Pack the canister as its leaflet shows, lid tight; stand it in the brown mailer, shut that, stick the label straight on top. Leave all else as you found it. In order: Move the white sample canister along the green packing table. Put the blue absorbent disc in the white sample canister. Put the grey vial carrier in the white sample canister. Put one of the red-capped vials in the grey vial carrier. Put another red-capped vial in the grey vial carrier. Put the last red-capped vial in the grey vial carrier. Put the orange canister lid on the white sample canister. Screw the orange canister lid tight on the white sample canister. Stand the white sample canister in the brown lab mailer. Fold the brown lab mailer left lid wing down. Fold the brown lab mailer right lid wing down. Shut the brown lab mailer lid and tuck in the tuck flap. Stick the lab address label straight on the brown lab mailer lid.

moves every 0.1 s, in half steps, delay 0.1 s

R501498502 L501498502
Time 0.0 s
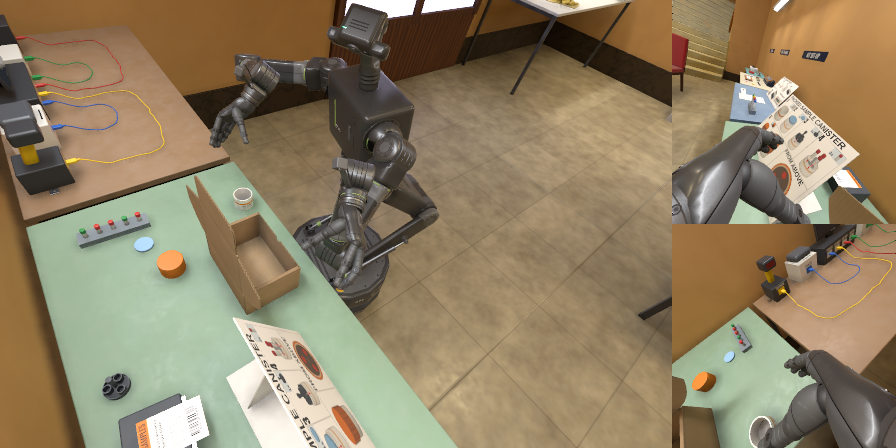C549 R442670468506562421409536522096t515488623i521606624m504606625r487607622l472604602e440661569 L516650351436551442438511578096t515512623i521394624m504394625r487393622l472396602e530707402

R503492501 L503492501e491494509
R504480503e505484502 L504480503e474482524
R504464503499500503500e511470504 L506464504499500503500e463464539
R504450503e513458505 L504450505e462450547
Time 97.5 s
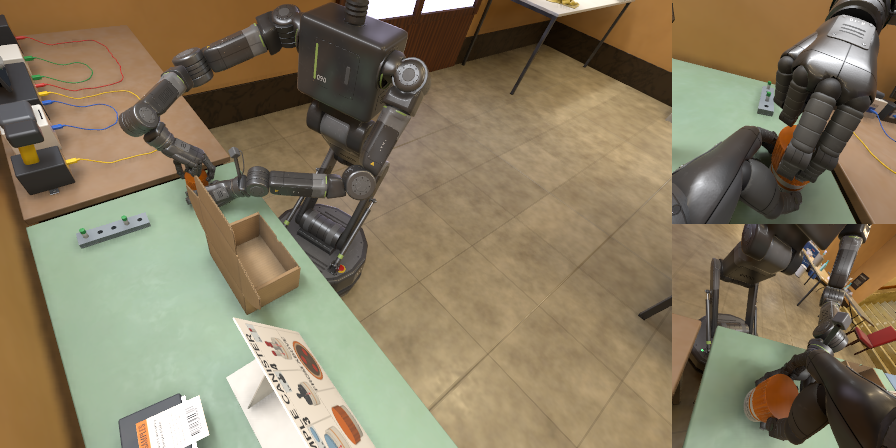C549 R419691450501600497599499512057t514512624i523583625m507584626r490543556l478542551e408641519 L420707449441559555568500573052t515486624i524420625m507419625r490458556l478459551e544678448

R504502503
hold
R504500500
R504500500
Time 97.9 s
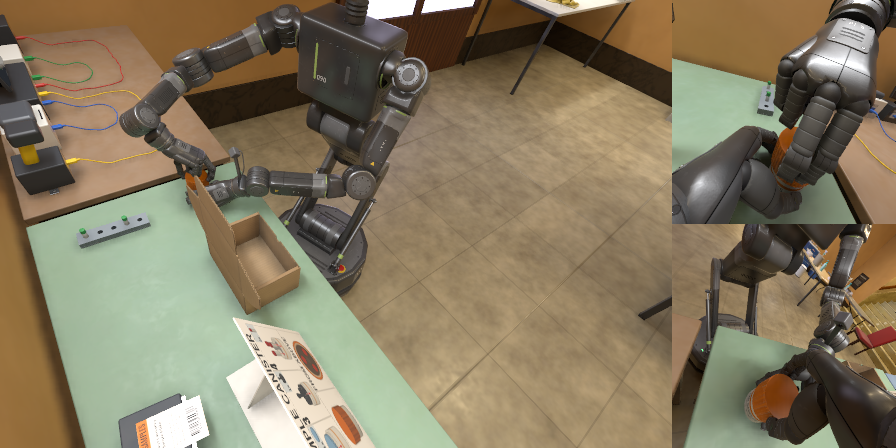C549 R419692450501600497599499512057t515512624i523583625m507584626r490543556l478542551e408642519 L420707449441559555568500573052t515486624i524420625m507419625r490458556l478459551e544678448

R503500501
R500500500
R502502499
R504502498
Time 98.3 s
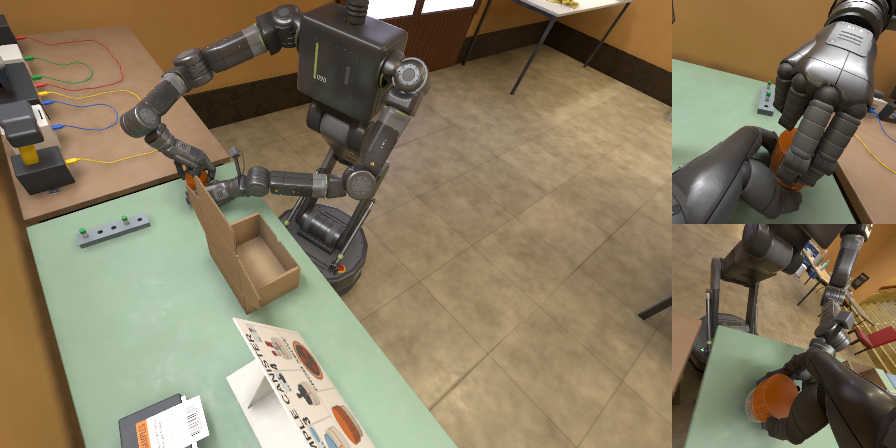C549 R419692450501600497599499512057t515512624i523583625m507584626r490543556l478542551e408642519 L420707449441559555568500573052t515486624i524420625m507419625r490458556l478459551e544678448

R504502500
hold
hold
R502502499500516500500t501524496i499488499m499488498e493498514 Lt502476495i499512498m499512497r500499500
R503504501500536500500t502526496i499487499m499486498 Lt502474495i499513498m499513497
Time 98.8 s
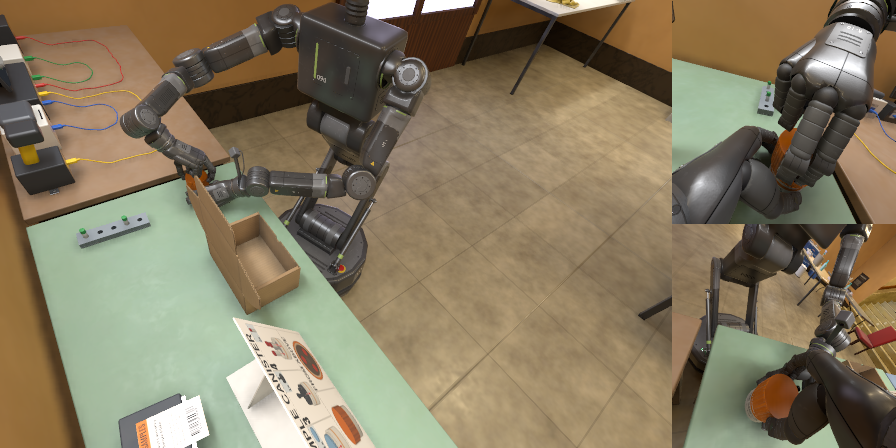C549 R419693450501600497599499512057t515511624i523583625m507584626r490543556l478542551e408642519 L420707449441559555568500573052t515486624i524420625m507419625r490458556l478459551e544678448

R503504501501568497500t502527495i499486499 Li499514498m499514497
R503504501501594497500 Lt502474495
R501504502501608497500
R503502501501612497500t501527495e483500601
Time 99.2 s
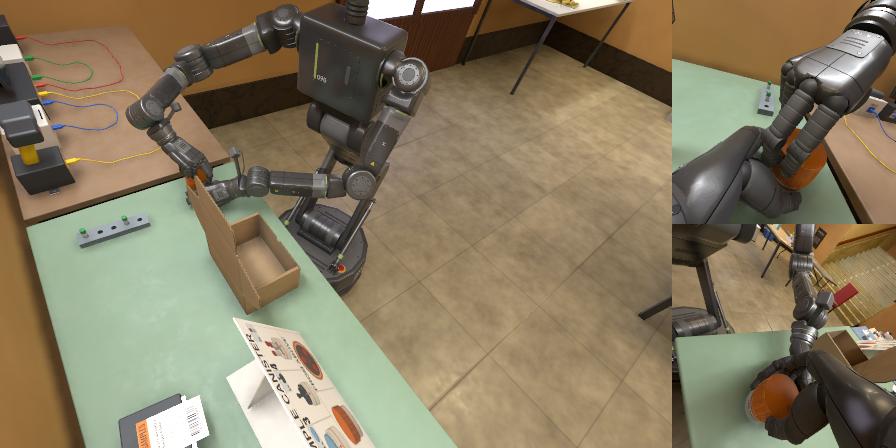C549 R419693450501600497593499463056t516512624i524583625m506583626r490543556l478542551e405644530 L420707449441559555568500573051t515486624i524420625m506420625r490457556l478459551e544678448

R503502501500606496500
R503502501500600496500
R503502501498596496500e502510556
R504502500499596498500e519542540
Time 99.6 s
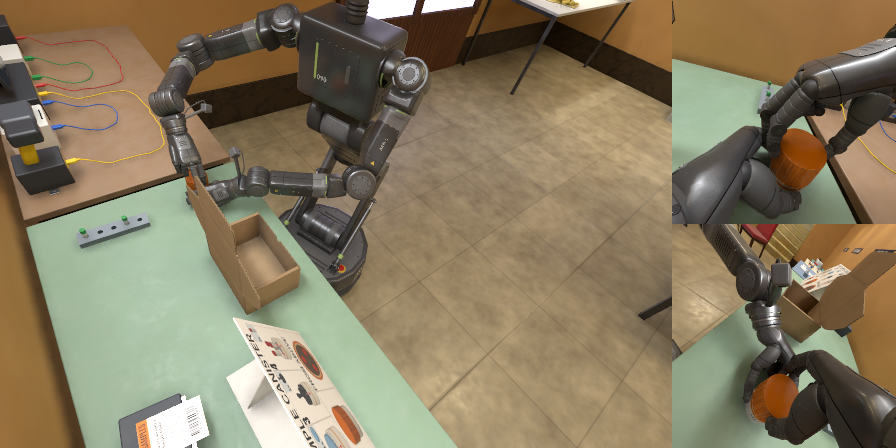C549 R419693450501600498547498412056t516512624i524583625m506583626r490543556l478542551e402643546 L420707449441559555568500573051t515486624i524420625m506419625r490457556l478459551e544678448

R504502500499598498500e538578524
R502502499501606497500e548588504
R500502500500612496500
R502502499501614497500
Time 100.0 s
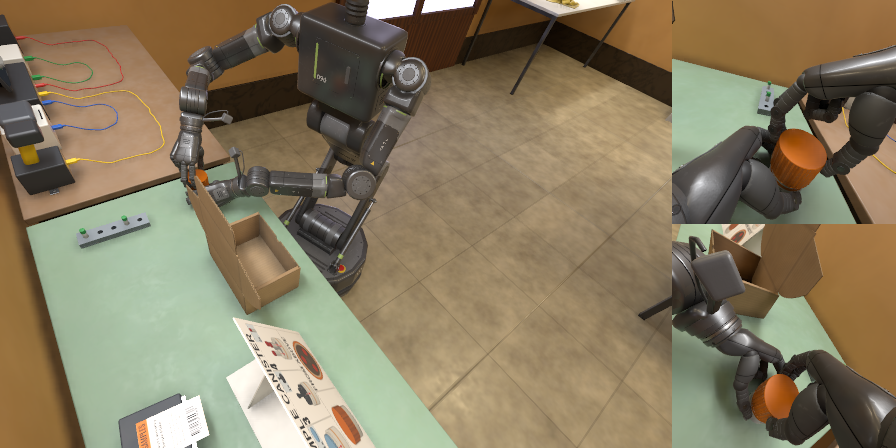C549 R420693450501600498480498402056t515512624i524582626m506583626r490543556l478542551e408654551 L420707449441559555568500573051t515486624i524420625m506420625r490457556l478459551e544678448

R502502499500598500500
R500500500500560500500
hold
hold
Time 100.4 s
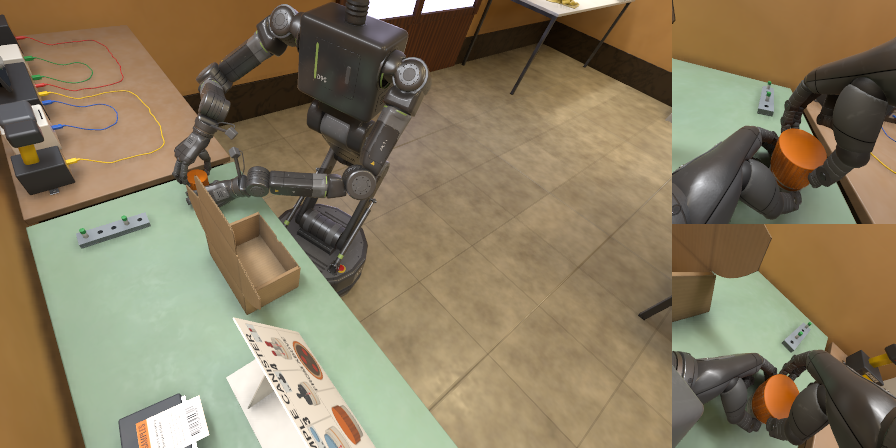C549 R420693450501600497432499426056t514511624i524582626m506583626r490543556l478542551e415664544 L420707449441559555568500573051t515486624i524420625m506420625r490457556l478459551e544678448

hold
Rt503524497i498489499m500489498
Rt501510499i499495499m500495499
Rt500499500i500501500m500501500
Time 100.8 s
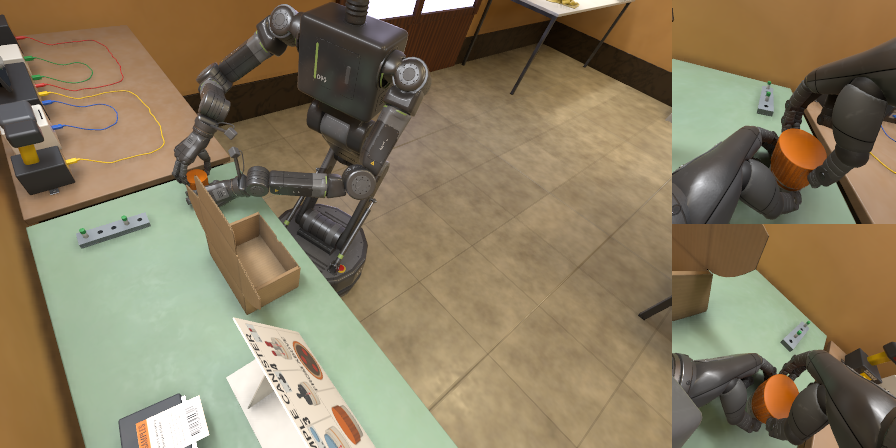C549 R419693450501600497432499427057t515511624i524582626m506583626r490543556l478542551e415665543 L420707449441559555568500573051t515486624i524420625m506420625r490457556l478459551e544678448

hold
R503500501t500499500i500502500m500502500
Rt500499500i500502500m500503500
Rt500496500i500505500m500505500
Rt500495500m500504500r500499502l500499501
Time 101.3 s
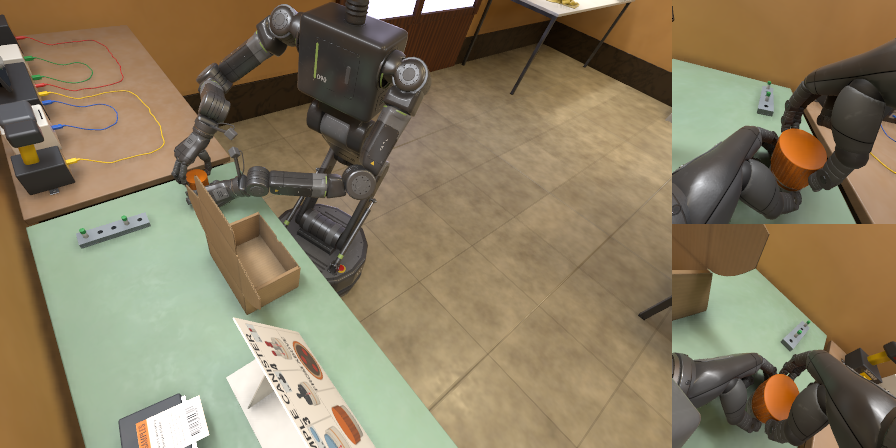C549 R419693450501600497432499427062t515508624i524585625m506586626r490543556l478542551e415665543 L420707449441559555568500573051t515486624i524420625m506420625r490457556l478459551e544678448

Rt500497500i500502500m500501500r500498506l501498505
Rr500498505l500498504
Rt500501500r500497505l501499506
R503492501498488501500r500498503
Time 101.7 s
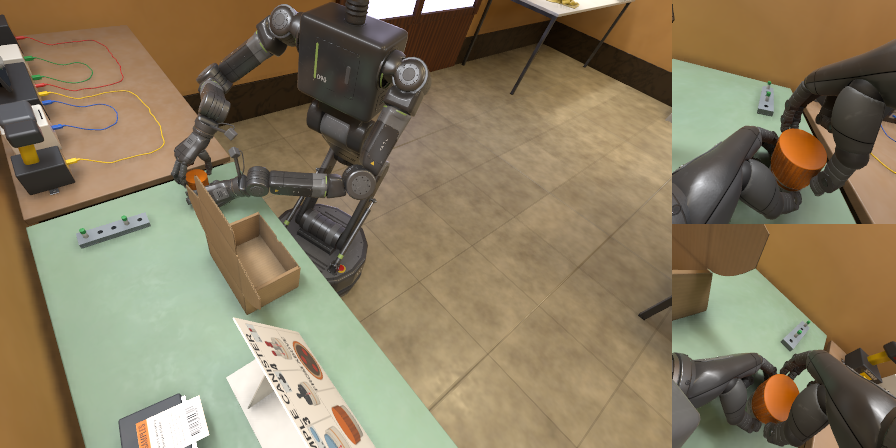C549 R419693450501600497432499427069t515504624i524588625m506588626r490541561l478540555e415665543 L420707449441559555568500573051t515486624i524420625m506420625r490457556l478459551e544678448

R503488501499470503500r500499503l501500504
R503488501501440502500l500500502
R502492499501412502500r500500502
R500496500499396503500r500501501l500500501
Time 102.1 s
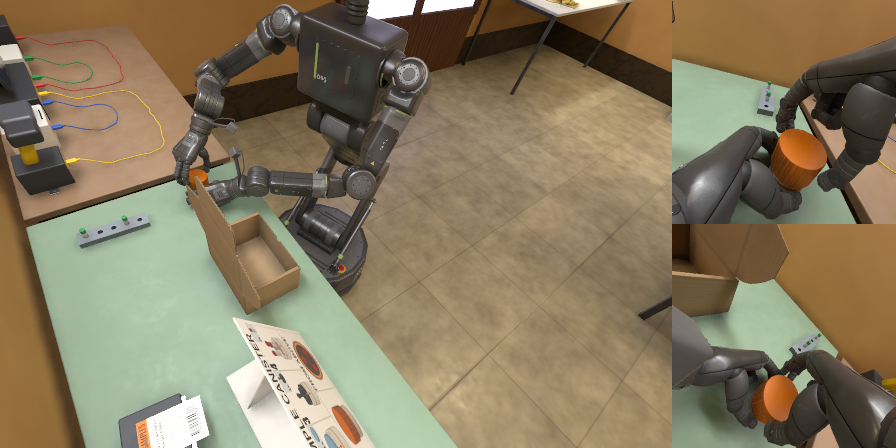C549 R420692450501600498455499411068t515505624i524588625m506588626r490539564l479539559e413662547 L420707449441559555568500573051t515486624i524420625m506420625r490457556l478459551e544678448

R500496500497392504500r500501501e460436523
R503496501496396502500r500501501e459428502
R500494500496400502500
R500496500498402501500
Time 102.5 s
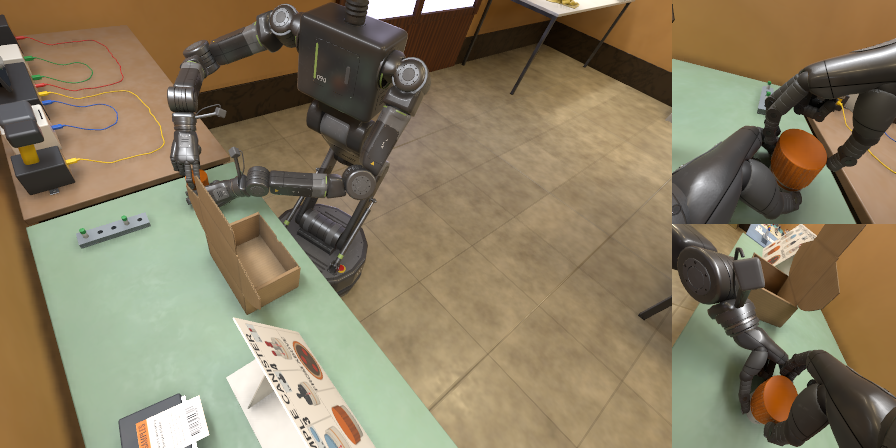C549 R419692450500600498526498403068t515505624i524588625m506588626r491540566l479539560e405649551 L420707449441559555568500573051t515486624i524420625m506420625r490457556l478459551e544678448

R502498499499396503500
R504496498499388503500
R504496498499388503500
R504496500499388503500
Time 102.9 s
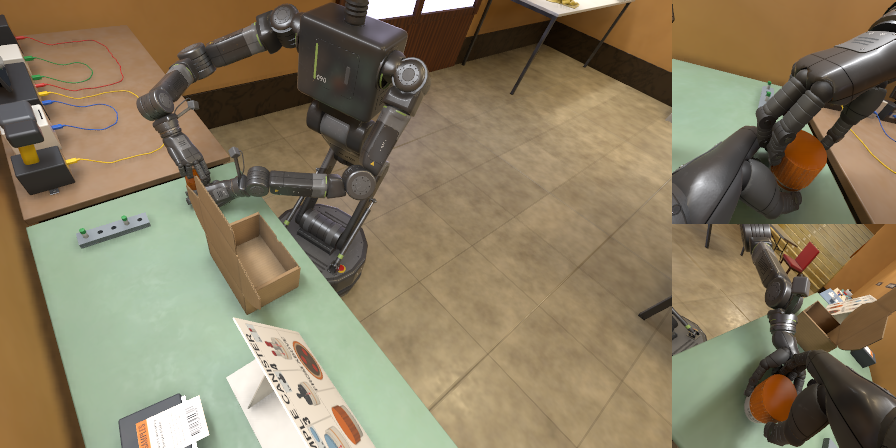C549 R419692450501600498583498444068t515505624i524588625m506588626r491540566l479539560e404647540 L420707449441559555568500573051t515486624i524420625m506420625r490457556l478459551e544678448

R503498501499388503500
R503496501499408503500e519476414
R503496501499448503500
hold
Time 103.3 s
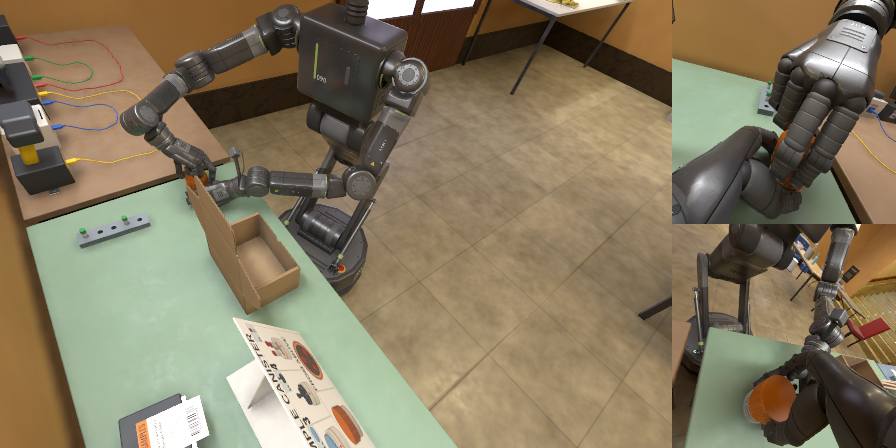C549 R419692450502600497600499509068t515505624i524588625m506588626r491540566l479539560e408644521 L420707449441559555568500573051t515486624i524420625m506420625r490457556l478459551e544678448

hold
hold
R502502499504500503500t500503500i500498500m500498500
R502504499506502504500t500506500i500495500m500495500
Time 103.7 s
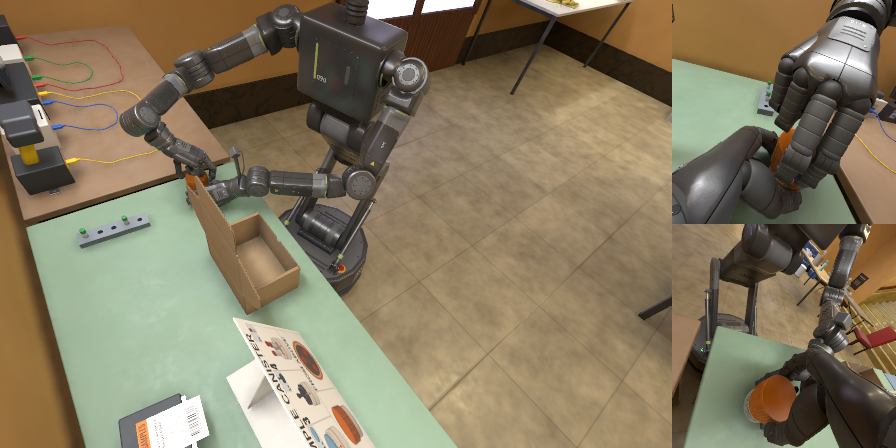C549 R419692450501600497599499512068t515505624i524588625m506588626r491540566l479539560e408643519 L420707449441559555568500573051t515486624i524420625m506420625r490457556l478459551e544678448

R504504498505514502500
R503500501503534501500t500506500i500495500m500495499
R501500502500566500500t501501500i499500500m500499499
R501500502500594500500t502511500i499495500m500495499r500500499l500500499
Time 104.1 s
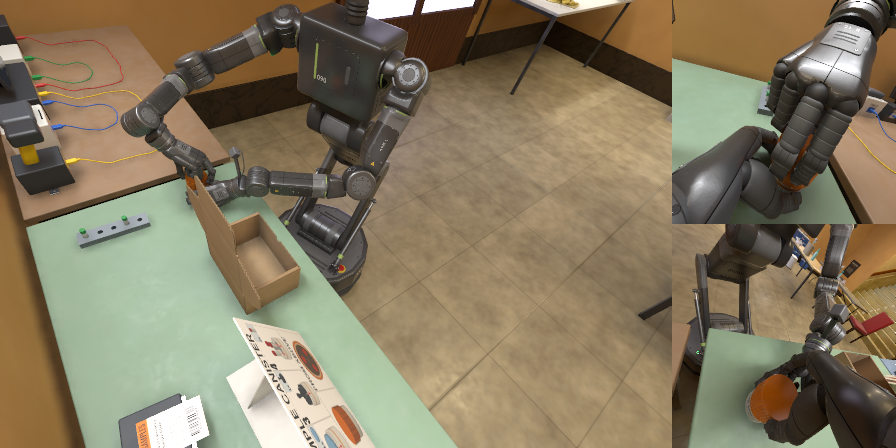C549 R419693450500600500600500497060t514509624i524584625m506584625r491540566l479539560e408644520 L420707449441559555568500573051t515486624i524420625m506420625r490457556l478459551e544678448

R501498502500608500500t503521498i499491499m500491498r500500497l500500497e478510603
R503498501498612501500t503528496i499486499m500487498
R503498501498608501500r500500497l501500497
R504496500498606501500i498485499m500486498r499500497l501501498
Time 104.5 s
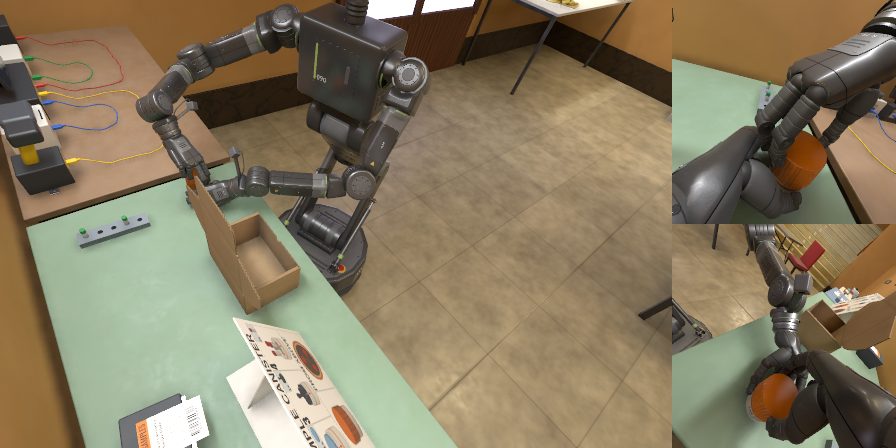C549 R419693450499600501572501431057t515511624i524583625m506583625r491540563l479539557e404646538 L420707449441559555568500573051t515486624i524420625m506420625r490457556l478459551e544678448

R504498500500602500500t502527495l501501498e509522556
R506498499499604498500r500500497l500500498e530560536
R504498500497608499500l500500498e541574516
R503498501498612501500t503527495r500501497l500500498
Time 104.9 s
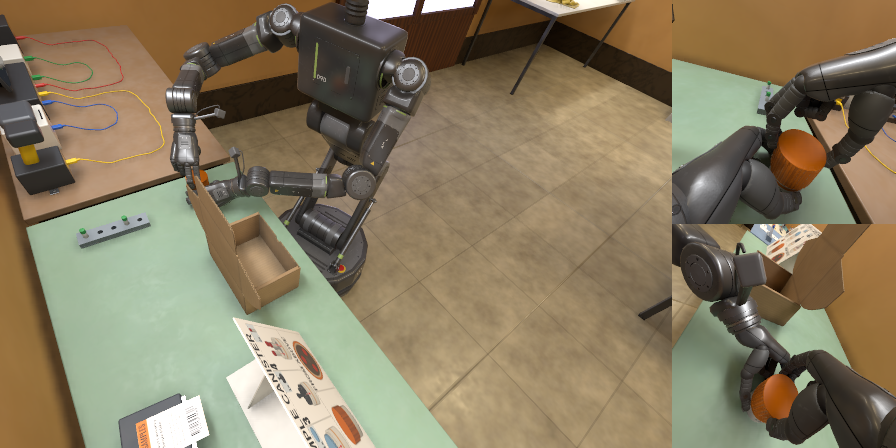C549 R419693450500600501510500401056t514511624i524583626m506583625r490540560l479540554e406651550 L420707449441559555568500573051t515486624i524420625m506420625r490457556l478459551e544678448

R502498499501614502500
R502496499500612500500r500501498l500501498
R502496499500584500500
R502496499501542502500r500501498 Lt502473494i498514498m501513497
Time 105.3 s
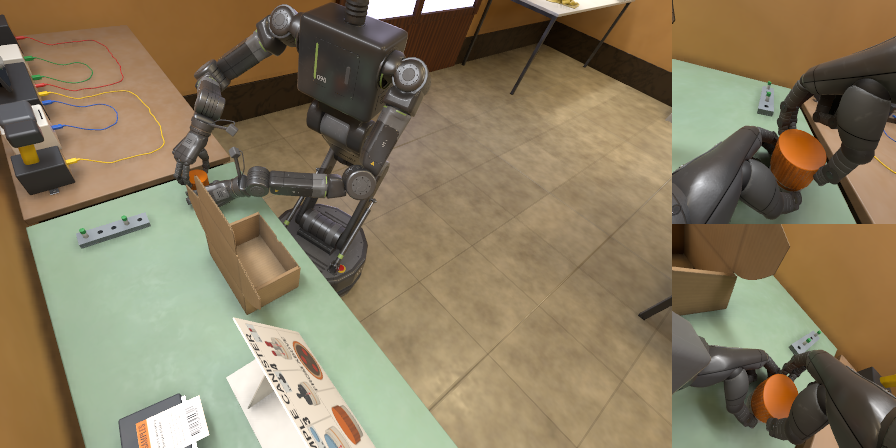C549 R420693450500600499440500420056t514512624i524583626m506583625r490541557l478541552e414663545 L420707449441559555568500573051t515486624i524420625m506420625r490457556l478459551e544678448

hold
hold
hold
hold
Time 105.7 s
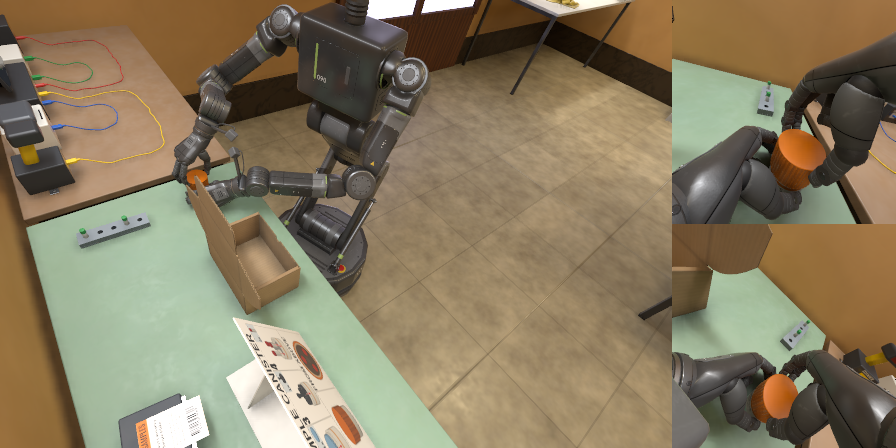C549 R419693450500600500432500427056t514511624i524583626m506583625r490542556l478541551e416665542 L420707449441559555568500573051t515486624i524420625m507420625r490457556l478459551e544678448

hold
hold
R504496500
hold
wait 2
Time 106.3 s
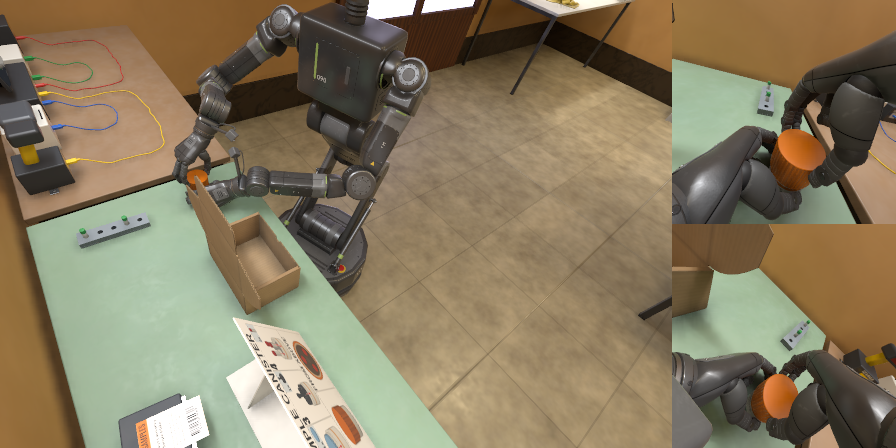C549 R420693450500600500432500427056t514511624i524583626m506583625r490542556l478541551e416665541 L420707449441559555568500573051t515486624i524420625m507420625r490457556l478459551e544678448

Rt502518498i499491499m500491498r500501500
Rt501504500i500498500m500498500r500501500
Rt500499500i500501500m500501500r500499500
Rt500499500i500502500m500501500r500499500
Rt500499500i500502500m500502500
Rt500498500i500502500m500502500
Rt501494500i500505500m500505500r500499502l500499501
Rt501496500i500503500r499501504l500499504 L503498501
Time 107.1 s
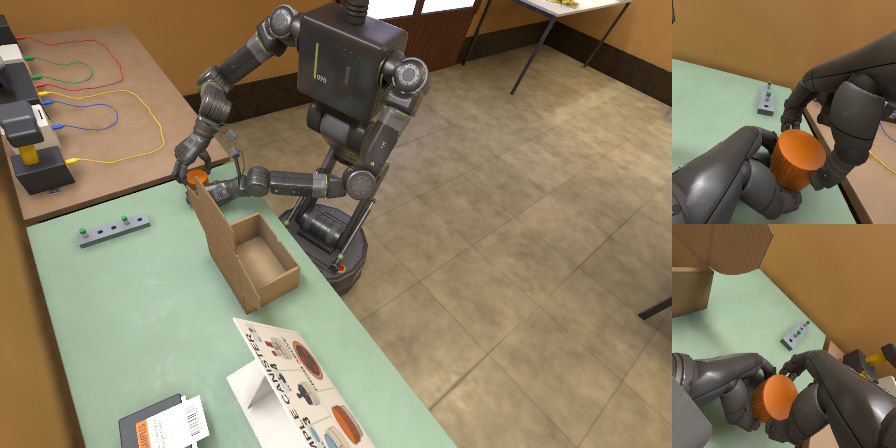C549 R420693450500600500432500427062t514508624i524585626m506585626r491541556l478541551e416665541 L420707449441559555568500573051t515486624i524420625m507420625r490457556l478459551e544678448

Rt501498500i499501500m500502500r500499504l500499503
Rr500499503l501499506
R503496501500496500500t500501500r500498504
R503490501500482500500r500498503l501499504
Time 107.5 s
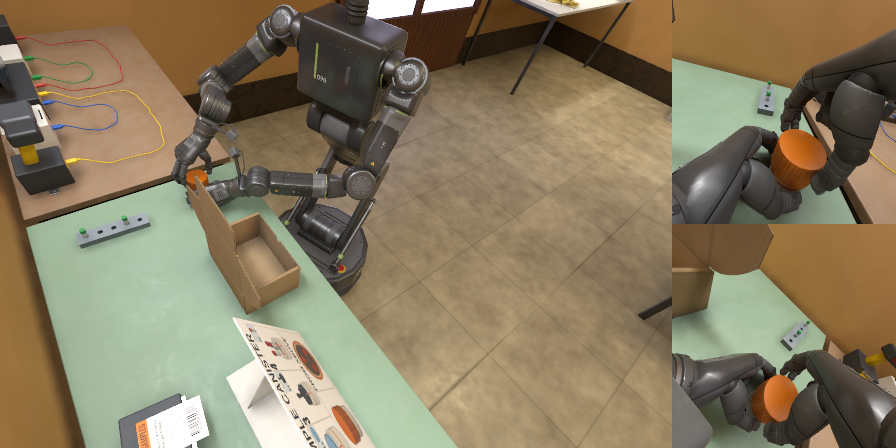C549 R420693450500600500432500427069t515505624i524588626m506589626r490541560l478540555e416665541 L420707449441559555568500573051t515486624i524420625m507420625r490457556l478459551e544678448

R500486500500460500500r500500502l500500502
R500488500500428500500r500500502
R501494502500404500500
R503498501500392500500r500500502
